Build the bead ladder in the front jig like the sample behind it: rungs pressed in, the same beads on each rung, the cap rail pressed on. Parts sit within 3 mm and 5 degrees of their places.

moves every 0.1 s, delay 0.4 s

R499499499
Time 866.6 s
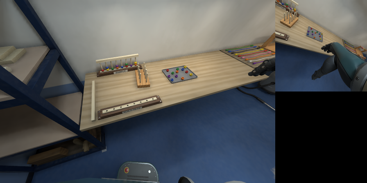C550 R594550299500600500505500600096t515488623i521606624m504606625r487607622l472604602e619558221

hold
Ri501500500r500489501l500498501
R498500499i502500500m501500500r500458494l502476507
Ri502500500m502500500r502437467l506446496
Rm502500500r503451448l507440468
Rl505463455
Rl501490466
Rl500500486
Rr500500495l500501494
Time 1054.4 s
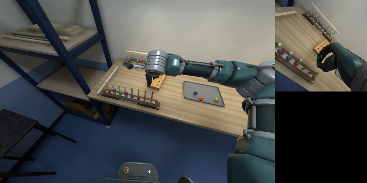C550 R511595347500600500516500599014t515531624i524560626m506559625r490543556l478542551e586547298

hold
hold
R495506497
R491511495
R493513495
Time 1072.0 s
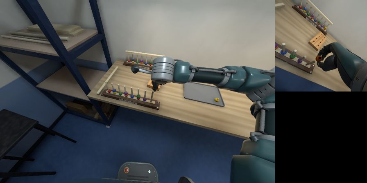C550 R521596338500600500531500595010t515534624i525564625m506556624r490543556l478541551e593548292

R499500499500500499500
hold
R498502496
R495508492e499501501
R495512491
R496511495
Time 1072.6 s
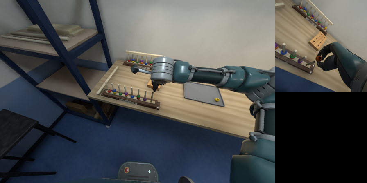C550 R521596338500600500531500595010t515534624i525564625m506556624r490543556l478541551e592548292

R498513498
R499518499
R500516499t502506498i498494498m500499500
R499508499t500499500i500499500m500499500
Ri500501500m500501500
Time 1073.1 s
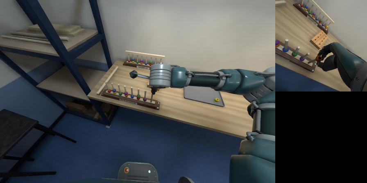C550 R519601336500600500531500595010t515534624i525564625m506556624r490543556l478541551e592549293

Rt500499500i500502500m500503500
R499500499t500499500i500502500m500504500
Rt500497500i500503500m500504500
Rt500494500i500504500m500508501r500500503l500499502
Ri499502500m500508501r500499504l500498505
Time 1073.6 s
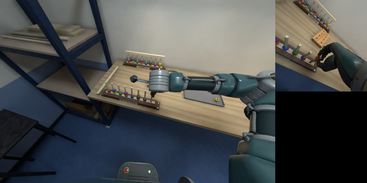C550 R519606335500600500531500595013t515533624i525566626m506556624r490543556l478541551e592553293

R499499499i499499500r500498507
hold
R499489499r500500503l501500502
R499470499r500500502e503483497
R511466499r500500502l500500502
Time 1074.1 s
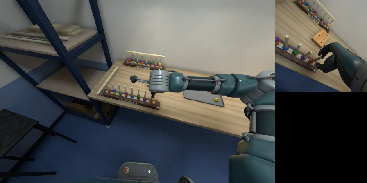C550 R520606335500600500531500595026t515527624i524570626m506566625r490542559l478540555e592553293

R532480500r500500502l500500502
R550495502r500500502
R557500502
R556500502e534505451
R554499503e530505451
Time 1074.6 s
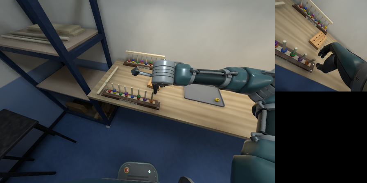C550 R523596336500600500531500595026t515526624i524568625m507568625r490541565l478539558e594548292

R553499503e525506452
R554500503500500500500e520506454
R555502502e515505457
R555504502
R554507503
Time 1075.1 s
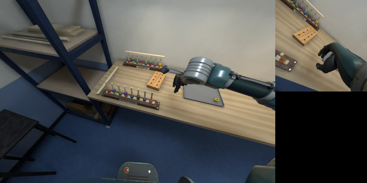C550 R552596337500600500531500595026t515526624i524568625m507568625r490541566l478539559e611551268

R553511503
R552516502
R551519502
R549522502
R548525503
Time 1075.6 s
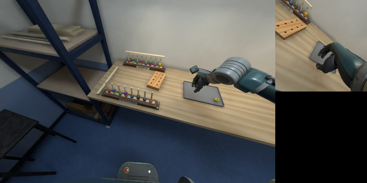C550 R582598339500600500531500595026t515526624i524568625m507568625r490541566l478539559e618553247

R548526503500500500500
R548526502
R547525502
R544523502
R536519502
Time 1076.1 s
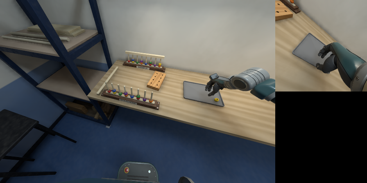C550 R609610340500600500531500595026t515526624i524568625m507568625r490541566l478539559e620556237

R526514501
R515508500
R505502499
hold
hold
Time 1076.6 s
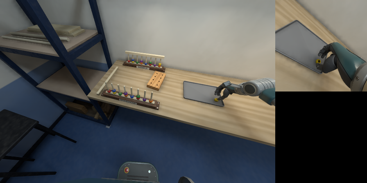C550 R632622341500600500531500595026t515526624i524568625m507568625r490541566l478539559e619557237

R499499499
R499501499
R501507500
R502514501
R501517501
R499515500
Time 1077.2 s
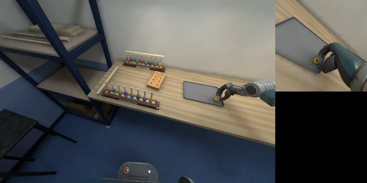C550 R635624341500600500531500595026t515526624i524568625m507568625r490541566l478539559e619558238

R499510499
R499505499t500502500i500497500m500497500
Rt500504500i500495500m500495500
R498500499i500494500m500495500
R498500499t500504500i500494500m500495500
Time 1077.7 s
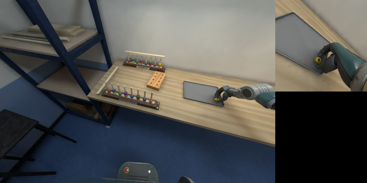C550 R636631342500600500531500595026t515526624i524568625m507568625r490541566l478539559e619559240

Rt500503500i500494500m500495500
Rt500499500i500500499m500495500
Rm500495500
R499498499m500494500
R499489498t501505499i499496499m500499499
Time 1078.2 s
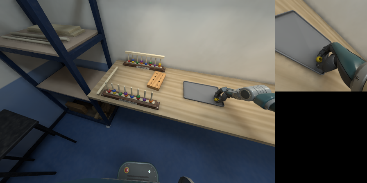C550 R636632342500600500531500595018t515530624i524563626m506562625r490541566l478539559e619559241

R496478498t501511498i499493499m499498498r500500497l501500499
R482473498t502515496i499491498m499497497l501500497
R467473498r500500497
R455473497i498489497m500497499r500500497l501500497
R451471497i498488497r500500497
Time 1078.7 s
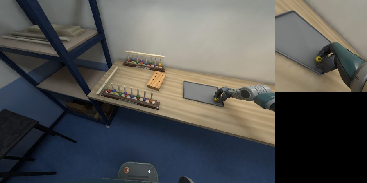C550 R636631342500600500531500595014t514529624i524562625m507555625r490541566l478539559e619559240

R450470496m500499500r500500497l500500498
R450470496t503512497i497487496r500500497l500500498
R449470497t501506498i499497499m500498499l500500498
R448470497r500501497l500501498
R447473497t499495503i501501502m501500502r500500507l500500506
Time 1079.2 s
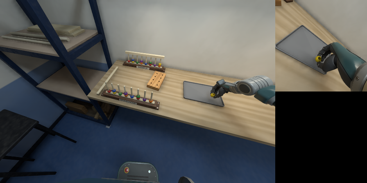C550 R619617341501600500531500595009t514533623i525562626m506552623r490540561l479539555e620557237

R446477496t499496504
R445483496i501499501m500499502
R443487497t500503501i500497500l500500502
R442492497500500500500t500503499i500499500
R441496497t501509497i499496499m500496498r499500499l500500499
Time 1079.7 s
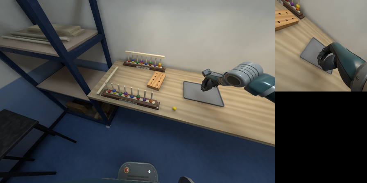C550 R592602340500600500531500595000t516541622i523553624m506551623r491540559l479540554e619556242

R441499496t501514495i499494498m500494497r500500497l500500497
R442500496t501511496i499495498r500500497l501500497
R442500496t500503499i500499499m500499499r500500497l501501497
R442499496r500500497l501501498
R444499496l500501498
